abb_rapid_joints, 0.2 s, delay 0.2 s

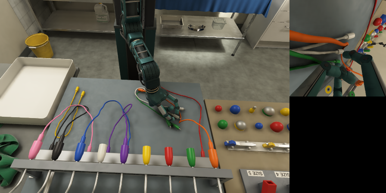R joints -20 -8 99 7 -83 -39, 383 198 883, 40 66 -64, 34 54 77, 35, tips 0 30 106, 20 12 152, -21 12 153. Torso joints 824. Base. Camera 780 67 1526, -61 0 -79, -3 100 3
MoveAbsJ [-20.0,-8.1,99.2,6.6,-83.2,-38.8], vmax, fine, tool0;
g_MoveTo 35.0;
Set_thumb [0.0,29.9,106.1];
Set_index [20.4,11.8,152.1];
Set_middle [-20.7,12.0,152.8];
Set_torso [824.1];
Set_base [0.0,0.0,0.0];

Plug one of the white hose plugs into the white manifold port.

MoveAbsJ [-23.0,-9.6,97.4,6.2,-79.5,-35.8], vmax, fine, tool0;
g_MoveTo 35.3;
Set_index [20.3,11.5,151.6];
Set_middle [-20.7,11.9,152.8];
Set_base [0.1,0.0,0.0];
